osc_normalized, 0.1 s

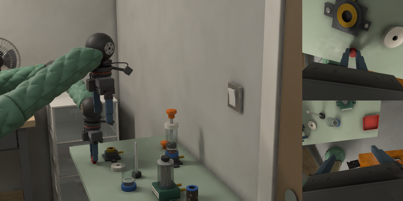R 575 -618 321, 0 0 -100, 0 -100 0, 110. L 649 -234 30, 0 0 -100, 0 -100 0, 20. Camera 156 -1962 724, 39 89 -25, 91 -40 -2

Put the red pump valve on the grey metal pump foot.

[0.000, 0.000, 0.000, 0.000, 0.000, 0.000, -1.00, -0.001, 0.002, 0.002, 0.000, 0.000, 0.000, 1.00]
